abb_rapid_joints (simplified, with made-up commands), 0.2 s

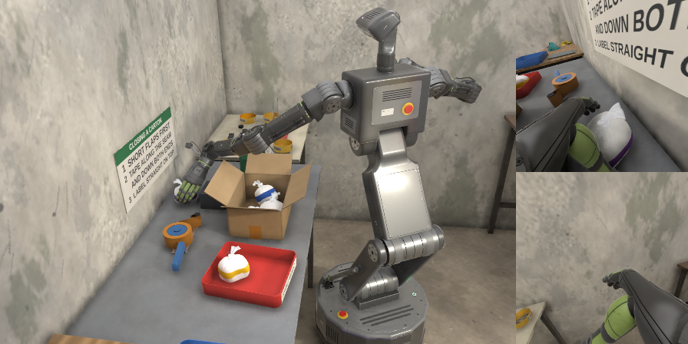R joints 37 65 -30 136 23 -87 120, 496 -301 361, 68 30 -67, 51 -85 13, 96, tips 15 -14 122, 21 108 124, 4 108 124, -12 108 121, -28 106 101. L joints 23 57 -26 45 17 -79 144, 316 767 41, 17 43 -89, 85 -52 -9, 96, tips 15 18 119, 21 -112 120, 4 -113 122, -13 -113 118, -28 -110 98. Torso joints 472. Base. Camera -1380 903 959, 86 -24 -45, -29 -95 -5
T_ROB_R: MoveAbsJ [36.9,65.1,-29.9,135.7,22.7,-87.3,120.3], v10, fine, tool0;
T_ROB_R: g_MoveTo 96.0;
T_ROB_R: Set_thumb [15.0,-14.0,122.0];
T_ROB_R: Set_index [21.3,107.6,123.5];
T_ROB_R: Set_middle [4.1,108.1,124.3];
T_ROB_R: Set_ring [-12.3,108.4,120.7];
T_ROB_R: Set_little [-28.3,106.5,100.9];
T_ROB_L: MoveAbsJ [23.5,56.5,-26.5,44.5,16.8,-78.9,144.2], v10, fine, tool0;
T_ROB_L: g_MoveTo 96.0;
T_ROB_L: Set_thumb [15.0,17.9,119.2];
T_ROB_L: Set_index [21.0,-111.7,120.4];
T_ROB_L: Set_middle [4.0,-113.1,121.5];
T_ROB_L: Set_ring [-12.6,-113.0,117.7];
T_ROB_L: Set_little [-28.0,-110.4,97.8];
Set_torso [472.1];
Set_base [0.0,0.0,0.0];

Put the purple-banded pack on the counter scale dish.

T_ROB_R: Set_thumb [15.1,-13.9,122.1];
T_ROB_R: Set_index [21.2,107.7,123.5];
T_ROB_R: Set_middle [3.6,108.9,124.5];
T_ROB_R: Set_ring [-12.2,108.2,120.7];
T_ROB_R: Set_little [-28.2,106.5,101.0];
T_ROB_L: MoveAbsJ [24.0,55.7,-26.7,43.0,16.2,-77.9,144.3], v30, fine, tool0;
T_ROB_L: Set_thumb [14.9,18.1,119.1];
T_ROB_L: Set_index [21.0,-111.7,120.3];
T_ROB_L: Set_middle [4.0,-112.8,121.4];
T_ROB_L: Set_ring [-12.6,-113.1,117.6];
Set_base [-0.1,0.2,0.0];
